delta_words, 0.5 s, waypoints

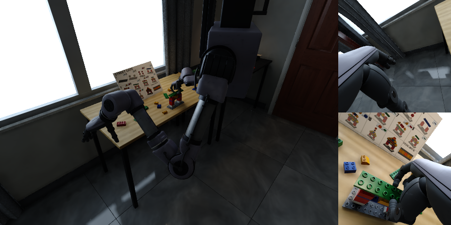R 46 678 1312, 0 100 0, -62 0 78, 14, tips 14 26 109, 23 66 110, 5 45 63, -12 43 56, -28 40 51. L -282 501 572, 0 100 0, 96 0 -27, 96, tips 15 12 123, 26 -105 124, 5 -106 125, -16 -106 122, -40 -102 103. Base. Camera 789, -1 55 83, 100 1 0

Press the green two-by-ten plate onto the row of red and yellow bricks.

R left 3 down 3 away 1 tipnear 1 tipright 2 close 14t506527485i498476485m500500500r500500500l500499501 L right 0 B500500500
